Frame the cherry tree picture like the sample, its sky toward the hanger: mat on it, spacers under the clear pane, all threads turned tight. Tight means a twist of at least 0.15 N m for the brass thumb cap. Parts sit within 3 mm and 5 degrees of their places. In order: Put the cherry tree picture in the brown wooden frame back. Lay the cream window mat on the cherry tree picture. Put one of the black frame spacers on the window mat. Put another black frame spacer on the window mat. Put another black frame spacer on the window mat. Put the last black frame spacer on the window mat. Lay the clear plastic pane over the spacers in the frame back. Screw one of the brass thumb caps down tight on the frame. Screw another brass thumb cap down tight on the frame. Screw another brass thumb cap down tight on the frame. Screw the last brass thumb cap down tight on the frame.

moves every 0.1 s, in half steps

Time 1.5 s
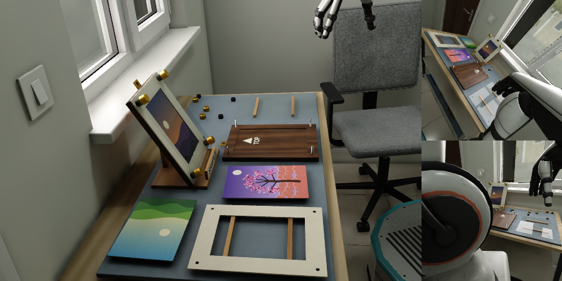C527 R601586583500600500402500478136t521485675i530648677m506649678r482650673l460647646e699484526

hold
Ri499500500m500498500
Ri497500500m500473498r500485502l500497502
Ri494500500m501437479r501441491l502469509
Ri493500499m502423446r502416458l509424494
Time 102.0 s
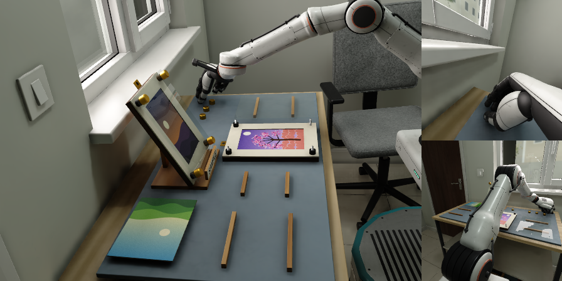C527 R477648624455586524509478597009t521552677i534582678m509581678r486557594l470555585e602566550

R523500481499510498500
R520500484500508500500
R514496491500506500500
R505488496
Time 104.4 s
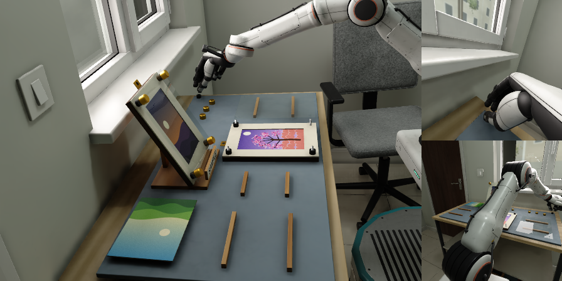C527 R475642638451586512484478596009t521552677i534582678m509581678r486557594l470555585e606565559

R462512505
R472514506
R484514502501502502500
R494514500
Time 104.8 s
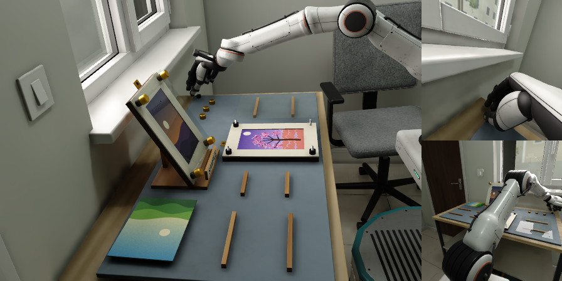C527 R468645639451586512485478596009t521552677i534582678m509581678r486557594l470555585e601572560

R499514498
R502512499
R502506499
hold
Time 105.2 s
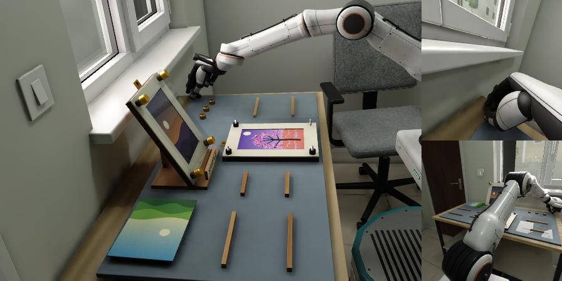C527 R468648639451586512485478596009t521552677i534582678m509581678r486557594l470555585e600573560

R502498499
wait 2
R508498497
R516498496500502500500
R520498497
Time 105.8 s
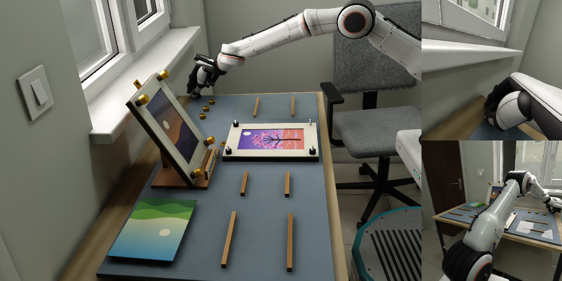C527 R469648639451586513486478596008t522552676i534582678m509581678r486557594l470555585e601572560

R519498495500504500500
R523498494500508500500
R526498490500512500500
R529498487500514500500
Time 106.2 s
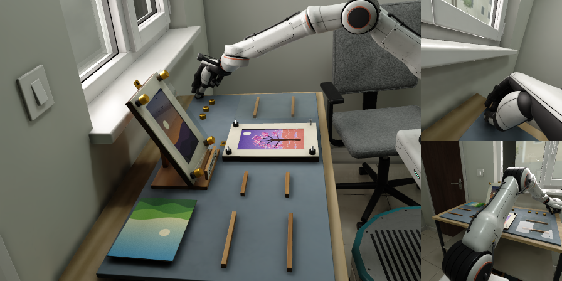C527 R474648638451586515491478597009t522552676i534582678m509581678r486557594l470555585e603569558

R529498487499512498500
R530498489499510498500
R528498490499508498500
R528498490500506500500
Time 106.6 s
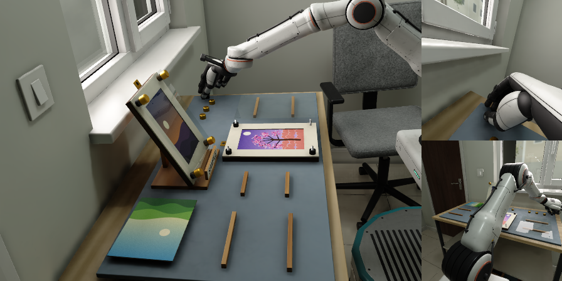C527 R480648636453586519499478598009t522552676i534582678m509581678r486557594l470555585e605565556

R530498489500506500500
R529500487499506498500
R528498488499506498500
R524500491500506500500
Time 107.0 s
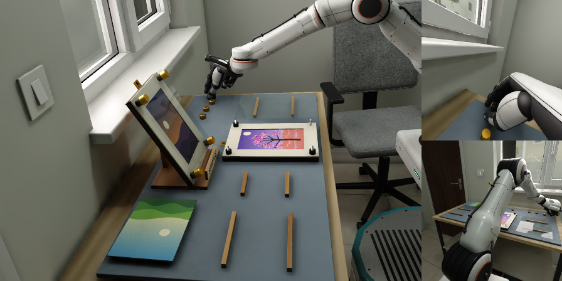C527 R486648633454586521503478597009t522552676i534582678m509581678r486557594l470555585e608561554

R519496493500504500500t500499500m500501500
R508488497t500499500
R499478503499498498500t500497500i500503500m500503500
R497470503499496498500
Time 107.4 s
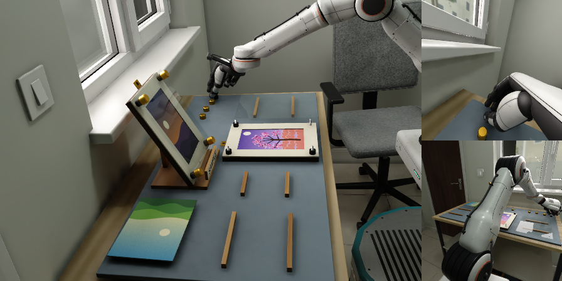C527 R488646633454586522505478597011t522550677i534582678m509583678r486557594l470555585e609560553

R501464502499492496500t500497500i500503500
R507466502496488484500t500497500i500503500m500503500
R511474502492484473500
R511478502488480468500t500497500i500504500m500504500
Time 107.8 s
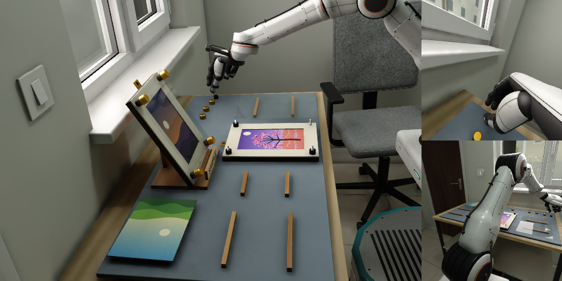C527 R489640633463592516494481598018t521547677i534586678m509586678r486557594l470555585e611558554

R511480502488478466500t500499500i500501500m500501500
R511480502490478465500t500496500i500504500m500504500
R511482502489478464500t500499500i500501500m500501500
R511484500491480469500t500496500i500504500m500504500
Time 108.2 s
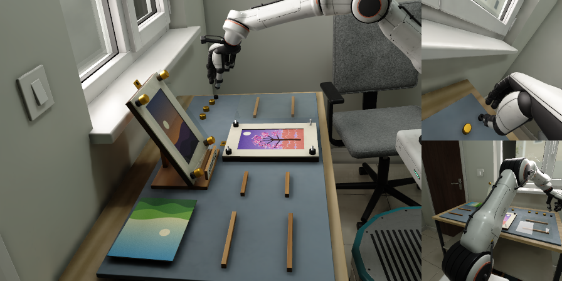C527 R493637633487599503475494597025t521544677i534590678m509590678r486557594l470555585e608563558

R508490499492486477500t500499500i500501500m500501500
R506490500495490485500t500497500i500502500m500502500
R504494501497494491500m500501500
R504496501
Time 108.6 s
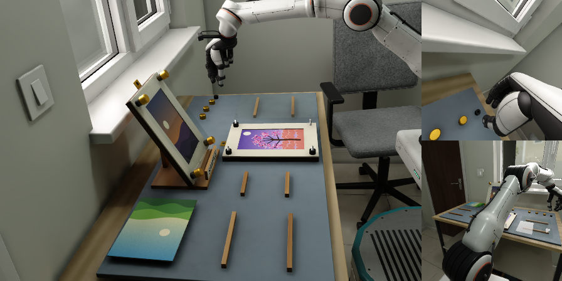C527 R494635633500600498467502595029t521541676i534592678m509592678r486557594l470555585e604568560

hold
hold
R495518498502500499500
R486536497
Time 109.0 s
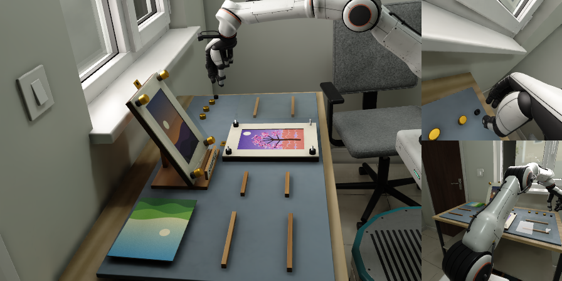C527 R494636633500600498467502594030t521541676i534592678m509592678r486557594l470555585e604569561

R483544495
R488540496
R495532498
R499526498
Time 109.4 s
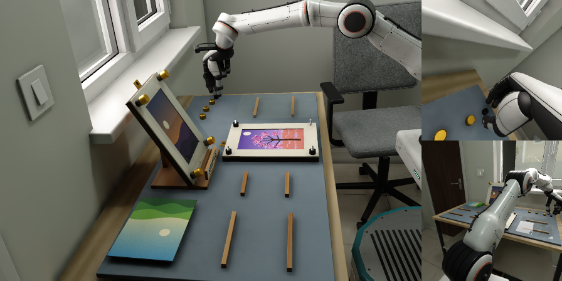C527 R491646632501600499467502594030t521541676i534592678m509592678r486557594l470555585e601573561

R502520499
R502516499
hold
hold
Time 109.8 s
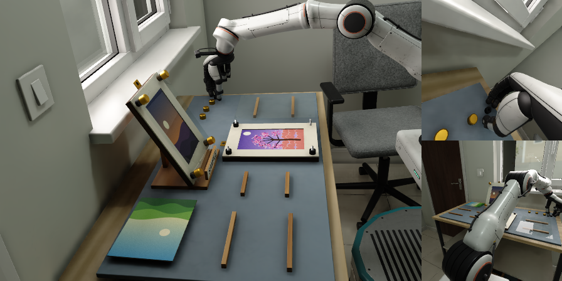C527 R491649632500600499467501594030t521541676i533591678m509592678r486557594l470555585e601573561

R502500499
Rt500503500i500498500m500497500
Rt500505500i500496500m500495500
hold
Rt500504500i500495500m500495500
Rt500504500i500495500m500495500
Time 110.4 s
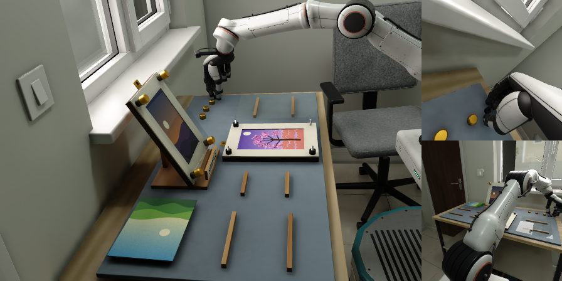C527 R491649633500600499467501594021t521546676i534589678m509587678r486557594l470555585e601573561

Rt500504500i500494500m500495500
Rt500504500i500493499m500495500
Rt500504500i500493499m500495500
Rt500504500i500493499m500495500
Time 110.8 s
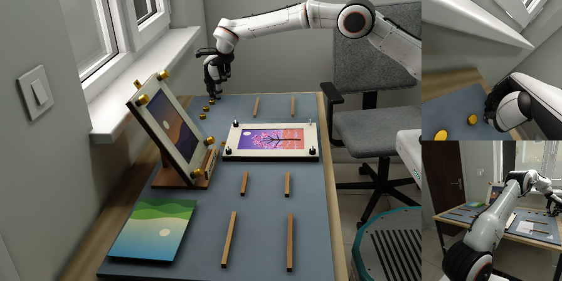C527 R491649633500600499467501595011t521550677i534584678m509580678r486557594l470555585e601573561

Rt500499500i499499500m500495500
Rm500495500
Rt500504499i499497499m500499499l500500499
Rt501509498i499495499m500498498r500501497l500501497
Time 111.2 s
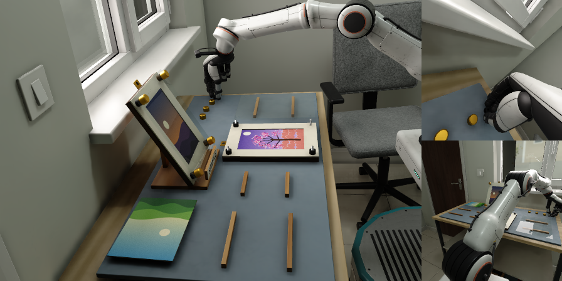C527 R491649632500600499467501594009t521549677i534583679m509575678r486557594l470555585e601573561

Rt501512497i499493498m499498498r500500496l501501496
Ri499493498m499497498r500500496l501501496
Ri499492497r500500496l501501496
Rr500500496l501501497
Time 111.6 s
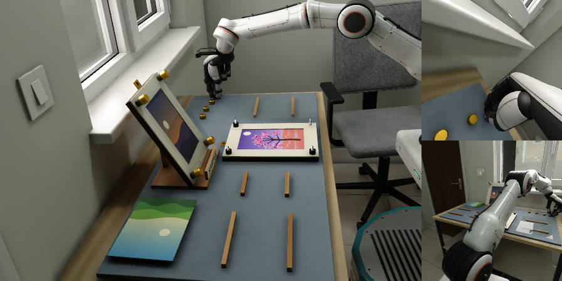C527 R491649633500600499467501594005t521552676i534583679m508574676r486557589l470557580e601573561

Rm500499500r500501496l501501497
Rr500501496l500501497
R501498497
R501488497r499501496l500501497
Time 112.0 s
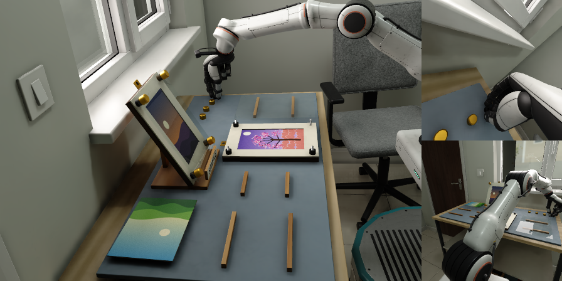C527 R491649633500600499467501595005t520553676i535583678m508574676r486558584l470558576e601573561

R501470497
R502438499i498492498r499501497l500501497
R505414496
R516416486t503509498r500502498
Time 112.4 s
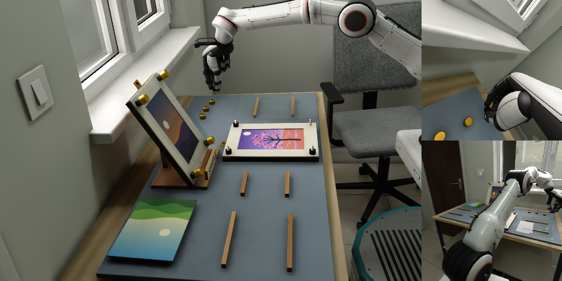C527 R491638632500600499467501595005t520552676i535582679m508574676r486559580l469559573e602571561

R527434469
R541462449
R555484433
R565498426t503509497i498491497r500501500
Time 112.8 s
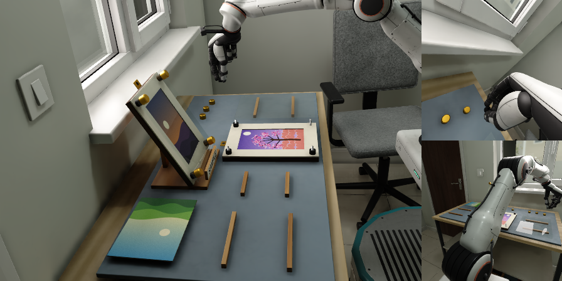C527 R499629622500600499467501594005t521553677i534583679m508574676r486560579l469559572e611558554

R568500422
R568498418m501500500
R570498417
R570498417
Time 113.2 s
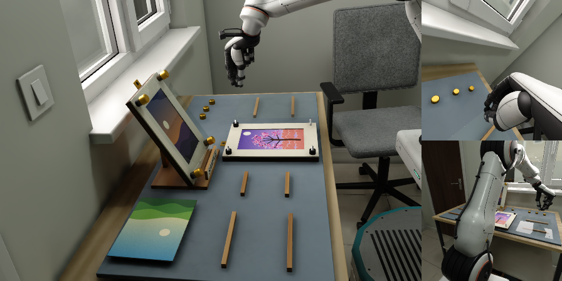C527 R514629605499600500467500594005t521552676i534583679m509574677r486561580l469559572e628545544

R568500418
R569498420
R568498418497500497500
R568498418
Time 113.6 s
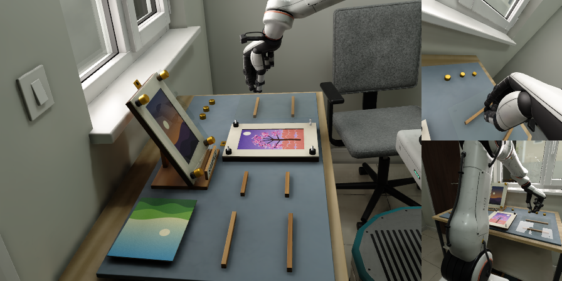C527 R529629587499600499467500594005t521552676i535583679m509575677r486561580l469559572e643538536

R570500417
R569500420i497490497m500501501
R568498418
R570498417
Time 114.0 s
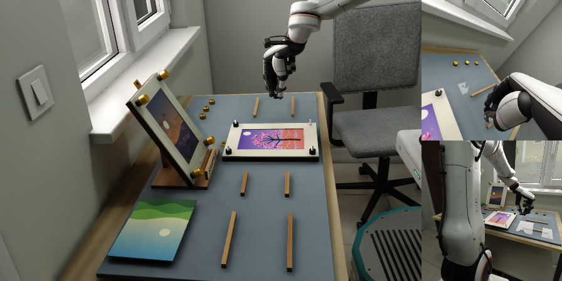C527 R544629569499600499467500594005t521552676i534583679m509575677r486561580l469559572e660535531

R568498418
R565500421
R564500424
R553500436
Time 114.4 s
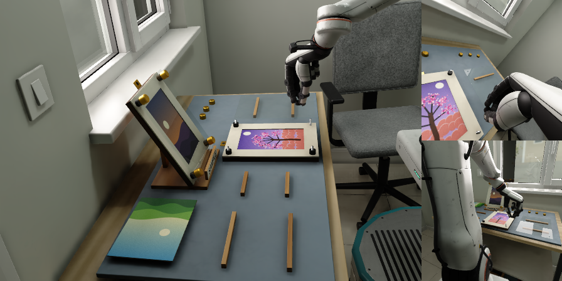C527 R559629552499600500467500595005t521552676i534583679m509575677r486561580l469559572e674535531

R537500455
R520504474
R507508489
R499508496
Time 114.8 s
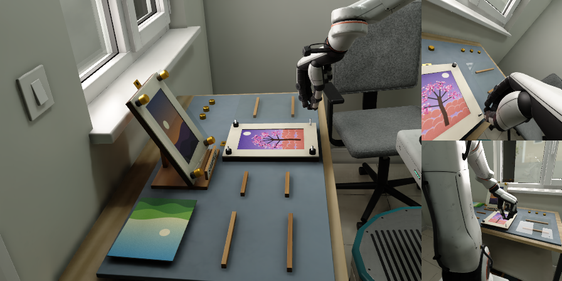C527 R565630545500600499467501594005t521552676i534583679m509575677r486561580l469559572e678535533

hold
hold
hold
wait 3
R501500502
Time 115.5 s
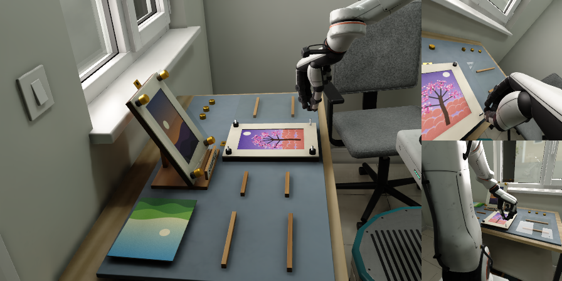C527 R564630545500600499467502594005t521552676i534583679m509575677r486561580l469559572e677535532

hold
hold
R503514501
R505528502
R506532504
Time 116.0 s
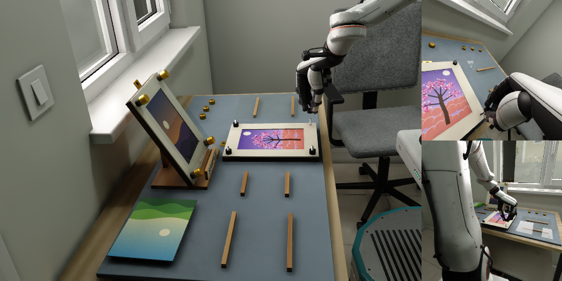C527 R565633546501600498467502594005t521552676i534583679m509575677r486561580l469559572e677535532

R505528502
R504520501
R503514501
R501510502
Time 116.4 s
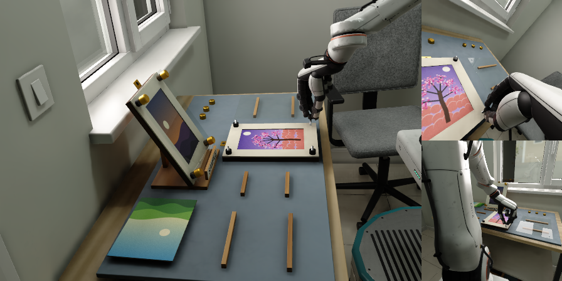C527 R565638546500600499467501594005t521552676i533583679m509575677r486561580l469559572e676535532

R501512502
hold
Rt504509497m499497498
hold
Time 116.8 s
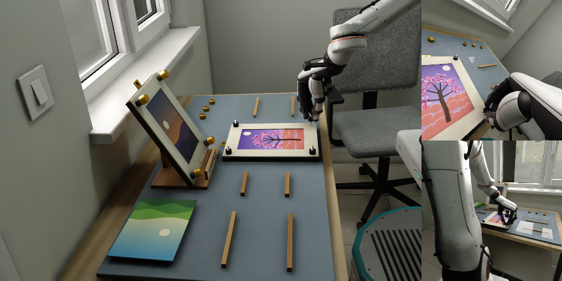C527 R565640546500600498467502594005t521552676i533582679m509575677r486561580l469559572e675535532

hold
R500510500
R500520500
R501524502
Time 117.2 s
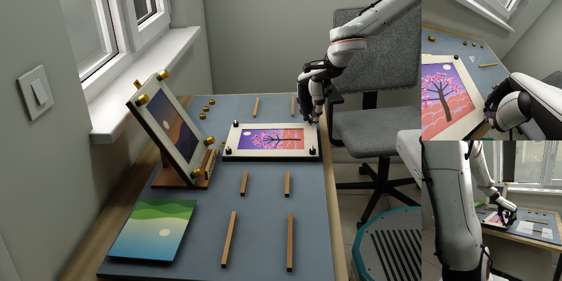C527 R565642546501600498467502594005t521551676i533582679m508573676r486561580l469559572e674535532

R501518502t502508498i499493497
Rt500503499i500498499
Rt499500500i500501500m500501500
Rt500499500i500502501m500502500
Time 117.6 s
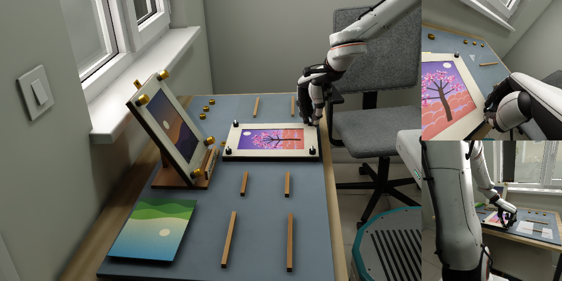C527 R565644546500600499467501594006t521550676i534582678m508573676r486561580l469559572e673535532

Rt500499500i500503501m500503500
Rt501498499i500504500m500503500
Rt501495500i500508500m500508501r500499502l500499502
Rt501492500i500511500m500512502r500498506
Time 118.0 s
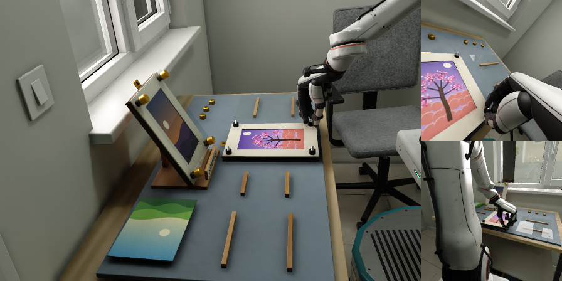C527 R565644546500600499467501594012t521547676i533583678m508577676r486561580l469559573e673535532

R503502501t500494500i501510500m501511501r500498505l501497507
Rt500497500i501508500m501507501r500498509l501499504
Ri501506501l501498507
Rt500501501i500503501m500502501r500499508l501499507
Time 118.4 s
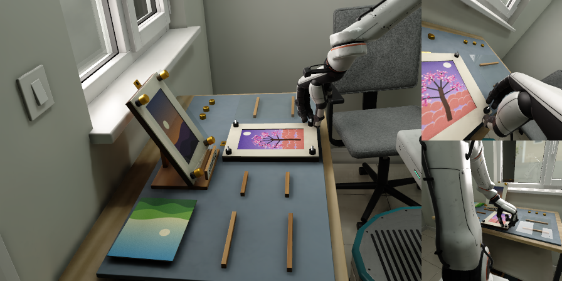C527 R565644546500600499467501594027t521542676i534592677m509588677r486558590l469557579e673535532

Rt500502500m499500500r500500504
Rt500506499i499500500m500498499r499500500l500500501
Rt501510497i500497499m500496498r500500496l501500496
R501498502t501509498m500496499
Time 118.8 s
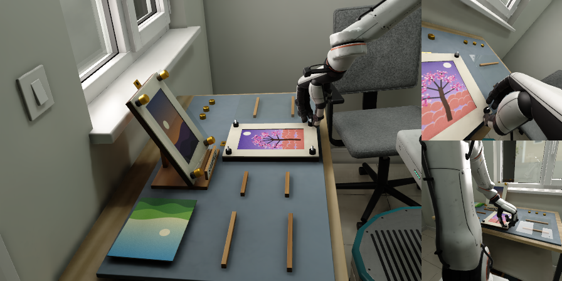C527 R565644546500600499467501594021t522547675i533592677m509587677r486557592l470556583e673535532

R501484502r500500496l501501496
R501464502r500500496l501501496
R496448506t499492502i500500501m500505501r500500503l500499503
R490442512500502500500t499488502i500503501m500508501r500499504l500499502
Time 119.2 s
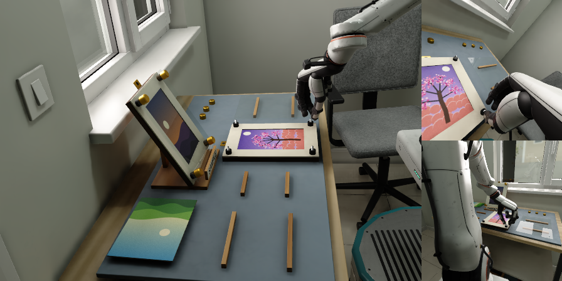C527 R565637546500600499467501594015t522551675i533590677m509586677r486557588l470556579e676535532

R477460525500506500500m500507501r500499504l500499503
R467482539500508500500r500500503l500500503
R460498548499510498500t500496500i500503500m500503500
R457500552500512500500
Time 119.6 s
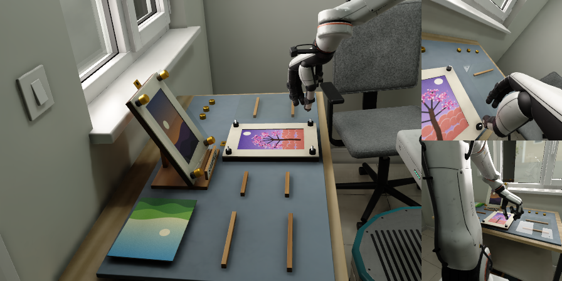C527 R558632554501600498472502596031t521540676i533593678m509593677r486556593l470555584e670534531

R457500552503512501500t500495500i500504500m500505500
R457500552503510501500t500497500
R457500552501510502500t500495500i500505500m500505500
R456500550501512502500t500497500i500503500
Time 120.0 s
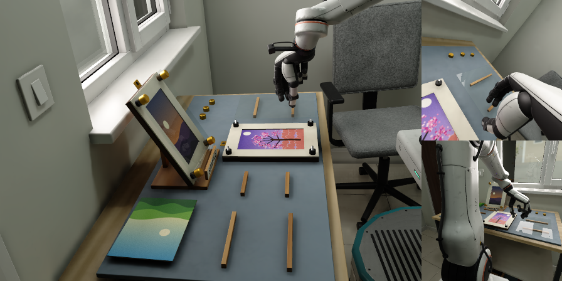C527 R549632565501600497481503598041t521536676i533597678m509598677r486557594l470555584e658535531

R456500550503512501500t500495500i500505500m500505500
R458500549503510501500m500503500
R457500552503510501500t500495500i500505500m500505500
R457498552501510502500i500503500m500502500
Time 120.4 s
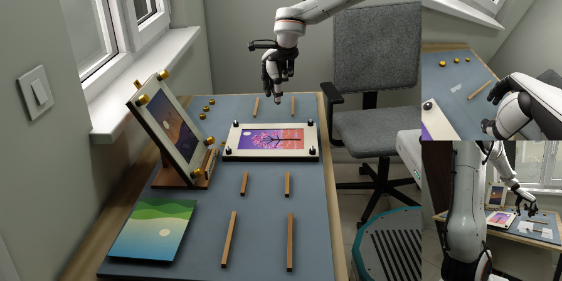C527 R539632576501600498489502599051t521531676i533603678m509603677r486557594l470555584e646537533

R457500552501510502500t500495500i500505500m500505500
R458500549501512502500t500497500i500503500m500502500
R458500549503512501500t500495500i500505500m500505500
R457498552503510501500t500497500i500502500m500502500
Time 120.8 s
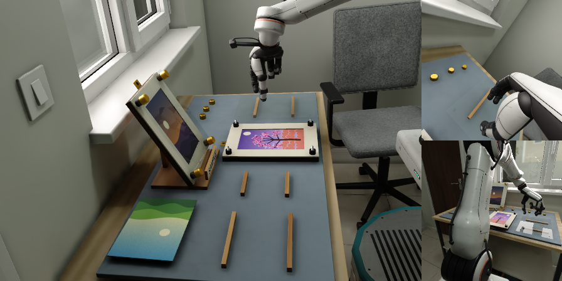C527 R529632587501600498497502600060t521526676i533608678m509607677r486557594l470555584e634541537

R459500551501510502500t500494500i500505500m500506500
R459502545501510502500t500497500i500502500m500502500
R461508533t501496500i500504500m500503500
R464516519501504502500i500502500
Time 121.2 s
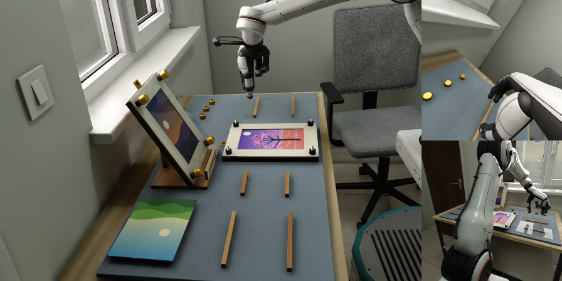C527 R520634596501600498504502600069t521521676i533611678m509612678r486557594l470555584e622547541

R476516509
R485510505m500501500
R494502502
R498500501
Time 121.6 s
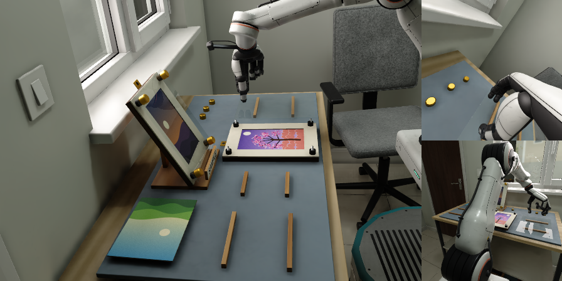C527 R516636598500600498505502600072t522520676i534613678m509613678r486557594l470555584e618550543

hold
R502498499
hold
hold
